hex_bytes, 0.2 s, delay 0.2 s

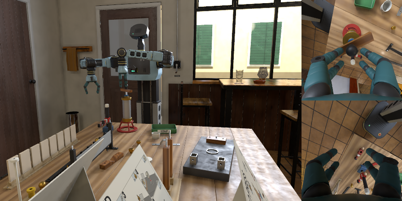R -464 263 1827, 0 100 0, 96 0 28, 66, tips 19 -41 131, 19 41 131, -19 41 131, -19 -41 131. L -194 188 1622, 0 100 0, 16 0 -99, 38, tips 18 27 131, 19 -27 131, -19 -27 131, -19 27 131. Base. Camera 514, 0 18 98, 100 1 0

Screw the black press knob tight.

80080080080080080069180080080080080080080080080080080080080584C807804804422B9E8007C17F38008597F28008577F28007AA7F2800800800
